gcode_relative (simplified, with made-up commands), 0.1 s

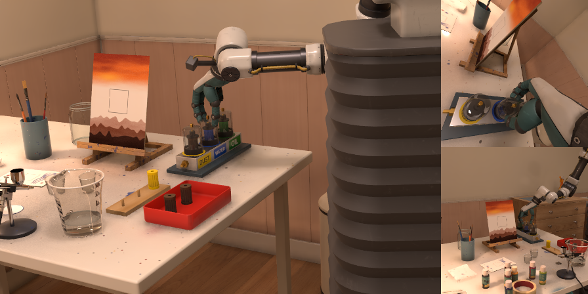R 422 -457 838, 0 0 -100, 62 -79 0, 39, tips 15 20 124, 24 74 126, 6 74 125, -10 42 57, -22 42 51. Base. Camera 205 1306 1338, 10 -95 -31, -99 -9 -6

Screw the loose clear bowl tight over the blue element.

G91 G1 X0.2 Y0.1 Z0.4 A0.1 B-0.1 C-4.1 S24.2
